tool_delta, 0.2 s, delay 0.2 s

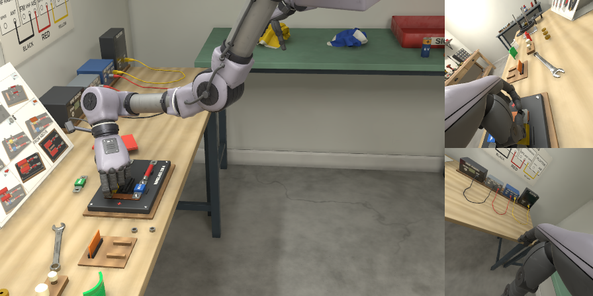R 149 521 1805, 0 100 0, -86 0 50, 96, tips 15 -12 123, 26 105 124, 5 106 125, -16 106 122, -40 102 103. L -292 667 1075, 0 100 1, -32 0 95, 1, tips 15 -34 108, 22 -56 109, 5 -44 63, -12 -43 56, -28 -40 51. Base. Camera 704, -1 46 89, 100 3 0

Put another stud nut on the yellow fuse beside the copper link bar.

R500500500 L502499502500499612499t502492496i499508496m500499500r500500500l500500499 B500500500
